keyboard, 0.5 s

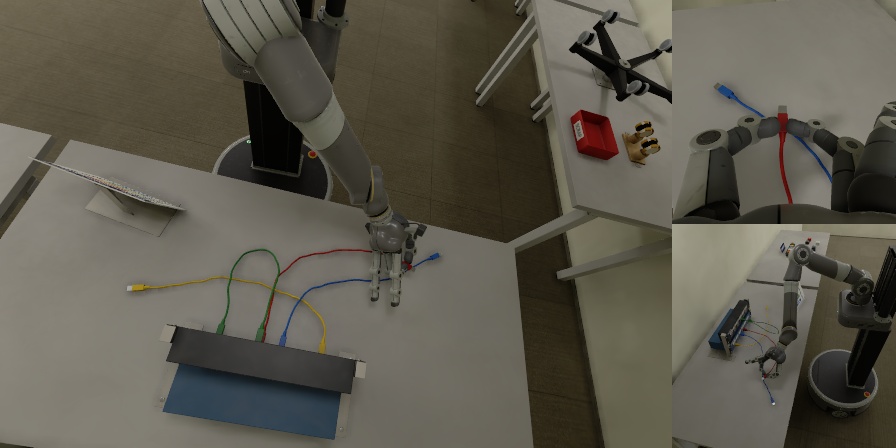R 334 755 233, 59 66 -46, -56 -8 -83, 6, tips 0 -17 159, 30 124 157, 0 12 161, -30 126 155. Base. Camera 820, 16 90 41, 98 -18 0

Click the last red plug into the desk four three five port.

> a79 r39 s38 e21 x6
